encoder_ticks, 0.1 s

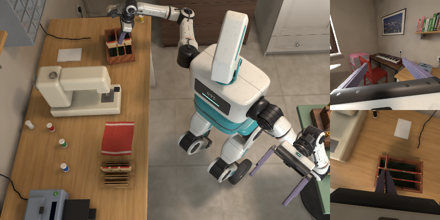R joints 102 139 -80 102 -93 87 -4, 126 -709 97, 32 -21 -92, -57 -82 -1, 4. L joints -11 58 87 144 -95 82 30, 345 423 397, 100 1 -7, 2 -99 13, 128. Torso joints 257. Base. Camera 782 441 1463, -33 -39 -86, -72 69 -5
3210,3627,1137,3205,984,3034,2003,4,1922,2710,3039,3685,962,2981,2390,128,257,0,0,2048

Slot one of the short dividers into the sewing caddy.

3227,3626,1086,3162,963,2986,1961,0,1922,2710,3039,3685,961,2981,2390,128,257,0,0,2048
